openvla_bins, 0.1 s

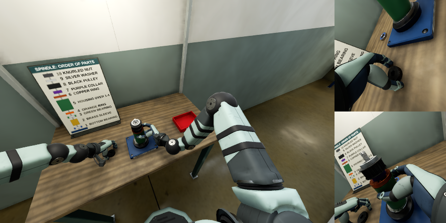R -146 106 591, -98 14 15, 2 -68 73, 52, tips 13 7 105, 20 71 105, 5 71 105, -8 35 48. L -309 226 617, 1 73 69, -23 67 -71, 55, tips 13 -6 105, 20 -72 106, 5 -73 105, -8 -34 55. Base. Camera 602, 0 -73 -69

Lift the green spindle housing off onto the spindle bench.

128 123 123 128 128 128 116 128 128 128 128 128 128 128 128 128 128 128 128 128 128 128 128 128 128 172 128 128 128 128 128 128 128 128 128 128 128 128 128 128 128
